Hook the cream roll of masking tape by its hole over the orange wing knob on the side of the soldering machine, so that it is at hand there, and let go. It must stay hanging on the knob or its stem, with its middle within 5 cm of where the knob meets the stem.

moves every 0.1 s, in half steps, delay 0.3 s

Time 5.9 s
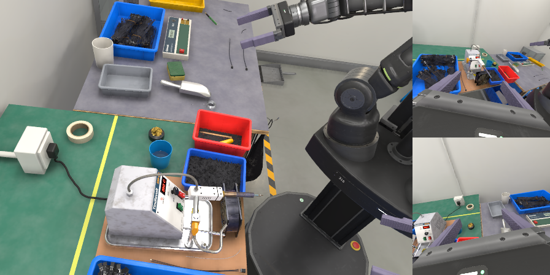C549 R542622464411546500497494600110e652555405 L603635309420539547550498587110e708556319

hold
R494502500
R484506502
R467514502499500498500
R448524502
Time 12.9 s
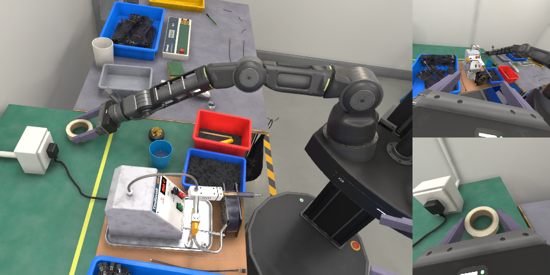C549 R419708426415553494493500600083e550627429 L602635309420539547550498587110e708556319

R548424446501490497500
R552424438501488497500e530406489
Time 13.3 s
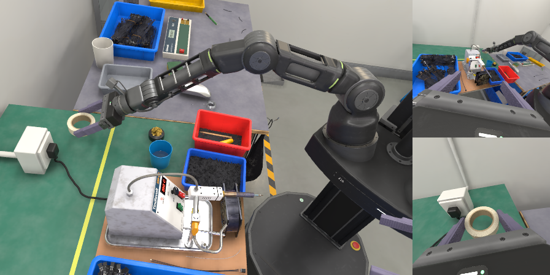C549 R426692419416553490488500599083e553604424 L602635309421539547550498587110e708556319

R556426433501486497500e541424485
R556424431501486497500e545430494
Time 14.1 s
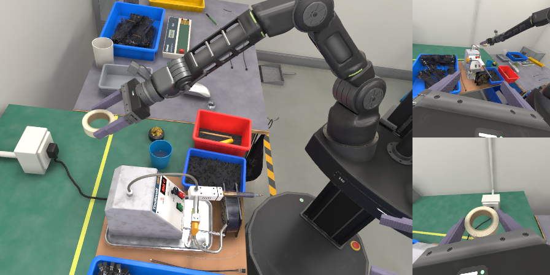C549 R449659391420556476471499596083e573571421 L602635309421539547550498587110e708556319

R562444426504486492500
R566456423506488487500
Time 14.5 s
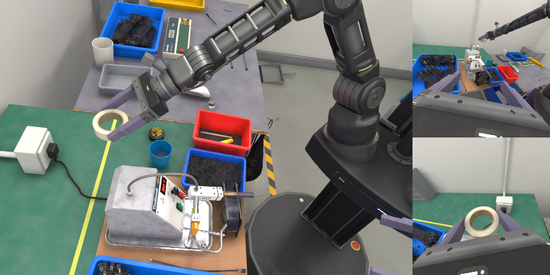C549 R462645377425559470462500593083e584563424 L602635309421539547550498587110e708556319

R576492417511490477500
R578494416512490474500
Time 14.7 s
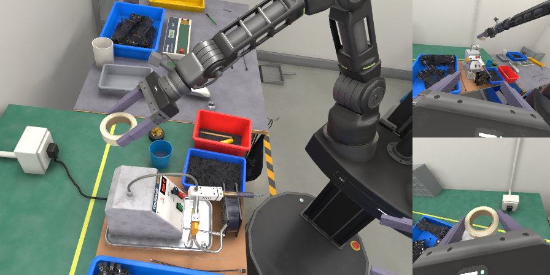C549 R469641368430564468458499591083e587561424 L602635309420539547550498587110e708556319

R579498420511490472500
R579500420511490472500
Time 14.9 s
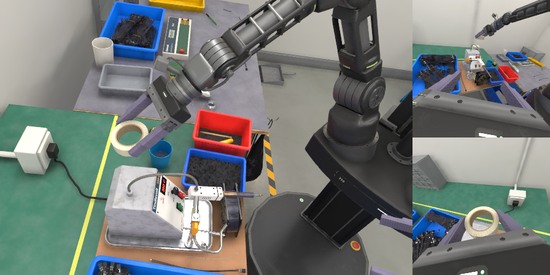C549 R477639359436570468455500589083e588561422 L602635309420539547550498587110e708556319

R576504423511490472500
R572512429511488472500
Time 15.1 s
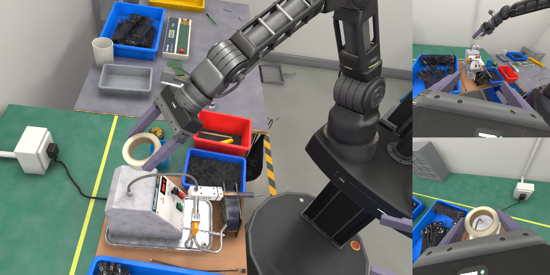C549 R486639350445578470452500588083e587561419 L602635309420539547550498587110e708556319

R565520438511488472500
R552530451510492475500
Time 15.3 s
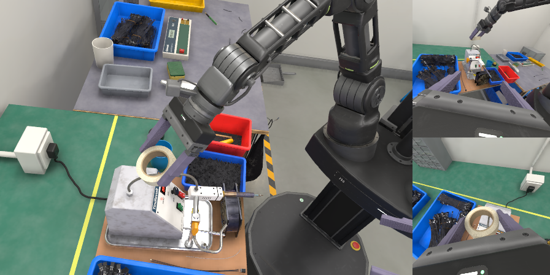C549 R494639341455585471449502586083e585562415 L602635309420539547550498587110e708556319

R540542464510492479500e467532467
R527554480506494483500e462538482
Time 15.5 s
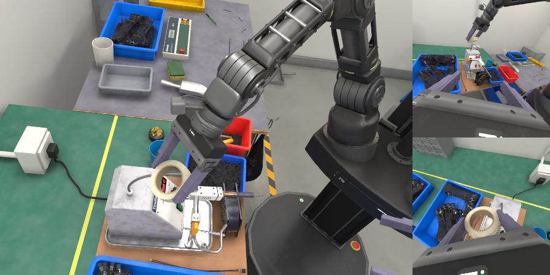C549 R502641333466590474445504583083e582565410 L603635309420539547550498587110e708556319

R516560490503496486500e464536488
R511556496503496490500e469530490
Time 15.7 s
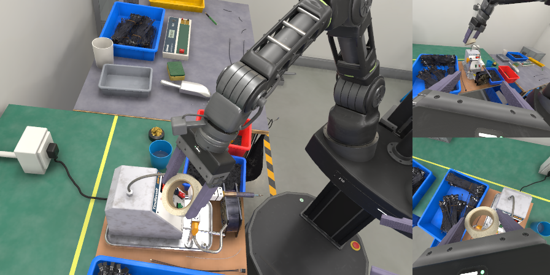C549 R507645328475594476443505582083e578568406 L603635309420539547550498587110e708556319

R508544497504496492500e475526494
R506530498502498495500e481520494
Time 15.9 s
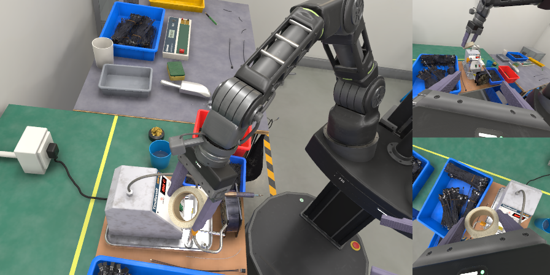C549 R510652326482596478442507581083e574572405 L603635309420539547550498587110e708556319

R504518499
R503508501500500500500
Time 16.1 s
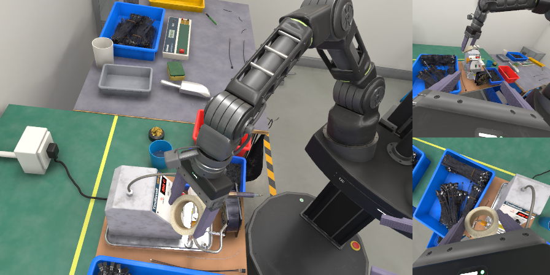C549 R511658325485597480441508580083e571575404 L602635309420539547550498587110e708556319

hold
hold
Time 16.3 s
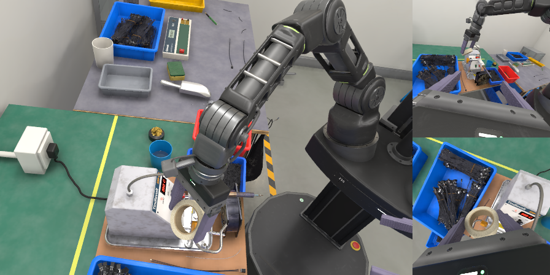C549 R511661325487597480440508580083e570576404 L602635309420539547550498587110e708556319

hold
hold
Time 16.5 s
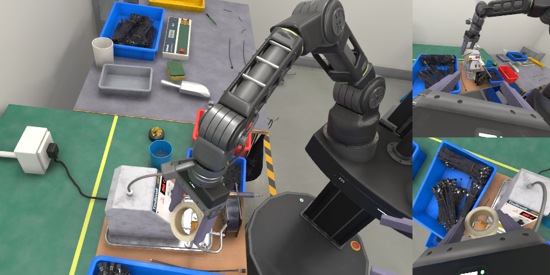C549 R511662325487597480440508580083e570576404 L603635309420539547550498587110e708556319

R503504503
R505514507
R506524511
R509532514499498498500
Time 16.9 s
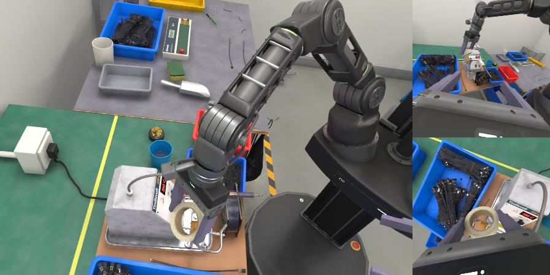C549 R511662325487597480440508580083e570576404 L603635309420539547550498587110e708556319

R509534514
R509530514502500499500
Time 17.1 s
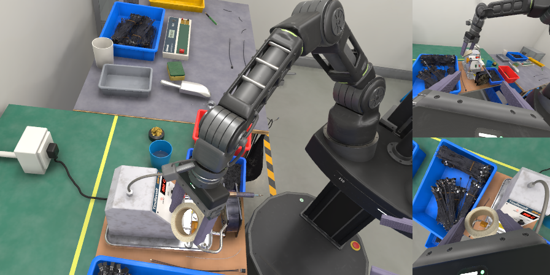C549 R511665326487597480440508580083e570576404 L603635309420539547550498587110e708556319

R509522512503502497500
R509516507502502495500
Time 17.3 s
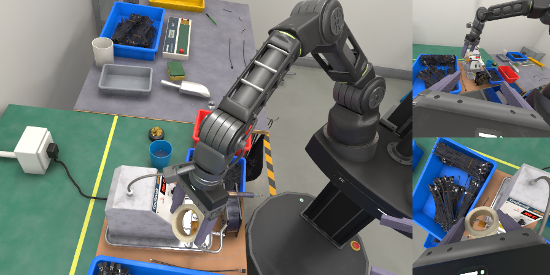C549 R512669327488597480440509579083e569577405 L603635309420539547550498587110e708556319

R504508505502502495500
R503504503503502497526
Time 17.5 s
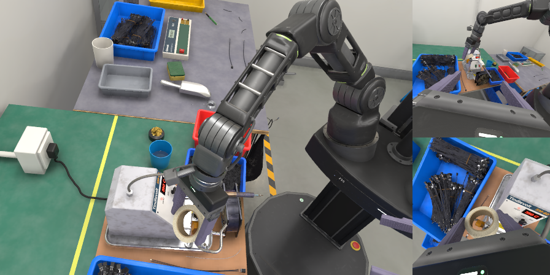C549 R513672328489597481440508580083e569577405 L602635309420539547550498587110e708556319

hold
hold
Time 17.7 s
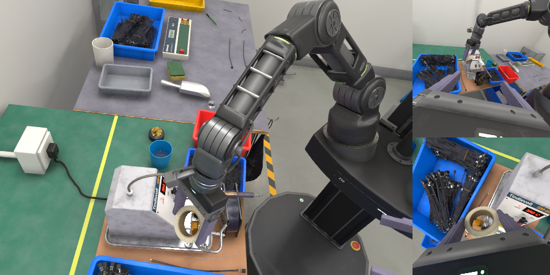C549 R514674329491598482441509580083e568578405 L603635309420539547550498587110e708556319

hold
R501498502
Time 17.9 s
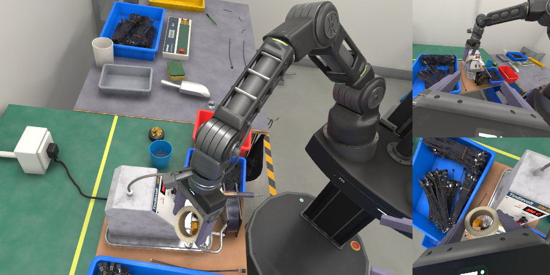C549 R514675329492598483442509581085e568579404 L602635309420539547550498587110e708556319

hold
hold
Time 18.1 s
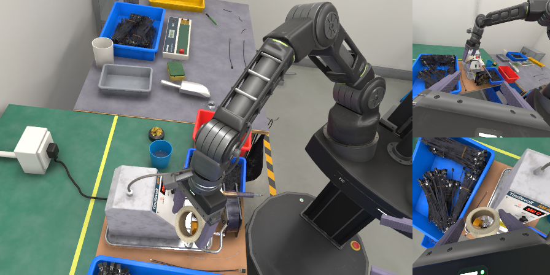C549 R514674329491598483442509581103e568579404 L603635309420539547550498587110e708556319

hold
hold
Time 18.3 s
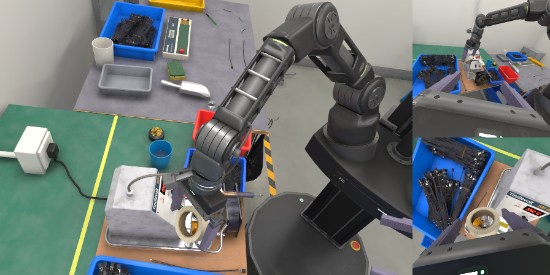C549 R514674329491598483442509581109e568579404 L603635309420539547550498587110e708556319

hold
R501500502
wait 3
